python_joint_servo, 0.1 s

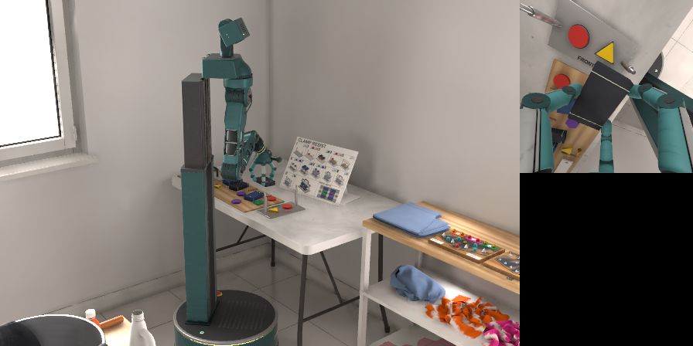R joints -78 -22 139 -23 -84 -147, 164 199 164, 0 0 -100, -75 -66 0, 73, tips 0 -49 152, 37 21 152, -37 22 152. Torso joints 743. Base. Camera 601 -2987 1288, -13 94 -32, 99 14 0
arm.servo_j([-1.369, -0.376, 2.422, -0.398, -1.469, -2.574])
arm.gripper.move(0.073)
arm.move_thumb(0.000, -0.049, 0.152)
arm.move_index(0.037, 0.021, 0.152)
arm.move_middle(-0.037, 0.022, 0.152)
torso.move(0.743)
base.move(0.000, 0.000, 0.000)

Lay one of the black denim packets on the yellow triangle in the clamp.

arm.servo_j([-1.114, -0.427, 2.386, -0.248, -1.310, -2.780])
arm.gripper.move(0.058)
arm.move_thumb(0.000, -0.036, 0.150)
arm.move_index(0.033, 0.013, 0.151)
arm.move_middle(-0.034, 0.015, 0.151)
